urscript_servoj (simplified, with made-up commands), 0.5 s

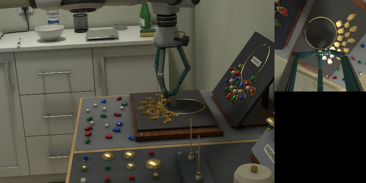R joints 99 7 -105 59 -80 80 46, 633 72 48, 1 0 -100, -100 -8 -1, 14, tips 0 -14 199, 12 7 199, -12 7 199. Torso joints 292. Base. Camera 569 -1212 489, -2 95 -32, 100 1 -4
servoj([1.7262, 0.1271, -1.8260, 1.0362, -1.3927, 1.3905, 0.8007])
rq_move(234)
set_thumb([0.000, -0.014, 0.199])
set_index([0.012, 0.007, 0.199])
set_middle([-0.012, 0.007, 0.199])
set_torso([0.292])
set_base([0.000, 0.000, 0.0000])

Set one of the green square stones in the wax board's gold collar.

servoj([1.7114, 0.1261, -1.8316, 1.0323, -1.4008, 1.3765, 0.7989])
rq_move(239)
set_thumb([0.000, -0.013, 0.199])
set_index([0.010, 0.006, 0.199])
set_middle([-0.010, 0.005, 0.199])
set_base([0.000, 0.000, 0.0001])
